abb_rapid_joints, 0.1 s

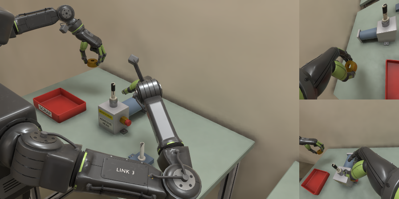R joints 67 51 -56 116 -110 49 -98, 501 -56 198, -1 82 -57, 100 1 0, 18, tips 15 24 124, 15 71 126, 6 43 74, -10 40 66, -21 39 59. L joints 101 47 -91 69 112 -67 -31, 600 257 169, 1 2 -100, -63 78 1, 36, tips 15 -20 124, 24 -70 126, 7 -72 125, -10 -43 56, -22 -42 51. Torso joints 363. Base. Camera -224 -738 755, 66 54 -51, 65 -76 5
T_ROB_R: MoveAbsJ [67.0,50.8,-55.9,116.1,-110.1,48.6,-98.1], vmax, fine, tool0;
T_ROB_R: g_MoveTo 18.4;
T_ROB_R: Set_thumb [14.7,23.8,124.1];
T_ROB_R: Set_index [14.8,70.7,125.5];
T_ROB_R: Set_middle [6.4,43.5,74.0];
T_ROB_R: Set_ring [-9.7,40.0,65.6];
T_ROB_R: Set_little [-21.4,39.3,59.3];
T_ROB_L: MoveAbsJ [101.5,46.9,-91.1,69.4,111.5,-66.8,-30.7], vmax, fine, tool0;
T_ROB_L: g_MoveTo 36.3;
T_ROB_L: Set_thumb [15.0,-19.8,124.2];
T_ROB_L: Set_index [24.3,-70.0,125.6];
T_ROB_L: Set_middle [6.7,-72.4,125.4];
T_ROB_L: Set_ring [-9.9,-42.6,56.0];
T_ROB_L: Set_little [-22.0,-41.9,51.1];
Set_torso [363.4];
Set_base [0.0,0.0,0.0];

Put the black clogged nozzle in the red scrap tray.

T_ROB_R: MoveAbsJ [66.8,49.6,-56.3,116.3,-112.0,48.8,-96.6], vmax, fine, tool0;
T_ROB_R: Set_thumb [14.6,23.9,124.1];
T_ROB_R: Set_index [14.6,70.9,125.5];
T_ROB_R: Set_middle [6.3,43.5,73.7];
T_ROB_R: Set_ring [-9.8,39.9,65.5];
T_ROB_R: Set_little [-20.9,39.3,59.0];
T_ROB_L: g_MoveTo 21.7;
T_ROB_L: Set_thumb [16.3,-41.9,118.3];
T_ROB_L: Set_index [22.5,-59.9,123.5];
T_ROB_L: Set_middle [6.0,-61.9,121.5];
T_ROB_L: Set_ring [-10.0,-42.3,56.2];
T_ROB_L: Set_little [-21.5,-41.2,51.2];
